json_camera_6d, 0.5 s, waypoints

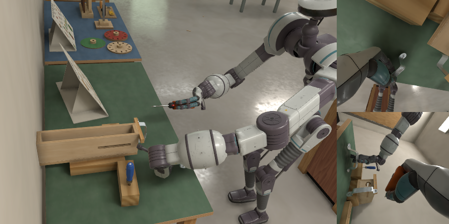R 45 -36 1546, -93 24 -29, 32 11 -94, 36, tips 26 30 154, 30 87 155, 5 85 154. L 2 214 1443, 33 -29 90, 13 -93 -34, 2, tips 21 -47 153, 29 -69 155, 6 -69 154. Base. Camera 1888, 13 -79 -60
{"right": {"position": [0.045, -0.036, 1.546], "rotation": [0.197, 0.963, 0.182, 0.322, 0.111, -0.940], "gripper": 0.036, "thumb": [0.026, 0.030, 0.154], "index": [0.030, 0.087, 0.155], "middle": [0.005, 0.085, 0.154]}, "left": {"position": [0.002, 0.214, 1.443], "rotation": [-0.935, -0.230, 0.271, 0.129, -0.931, -0.343], "gripper": 0.002, "thumb": [0.021, -0.047, 0.153], "index": [0.029, -0.069, 0.155], "middle": [0.006, -0.069, 0.154]}, "base": [0.000, 0.000, 0.000]}

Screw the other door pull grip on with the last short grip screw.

{"right": {"position": [0.045, -0.037, 1.546], "rotation": [0.198, 0.963, 0.182, 0.321, 0.111, -0.941], "gripper": 0.020, "thumb": [0.027, 0.058, 0.146], "index": [0.030, 0.069, 0.150], "middle": [0.005, 0.079, 0.151]}, "left": {"position": [0.001, 0.215, 1.448], "rotation": [-0.928, -0.257, 0.270, 0.199, -0.954, -0.224], "gripper": 0.000, "thumb": [0.025, -0.070, 0.144], "index": [0.029, -0.053, 0.149], "middle": [0.006, -0.061, 0.151]}, "base": [0.000, 0.000, 0.000]}
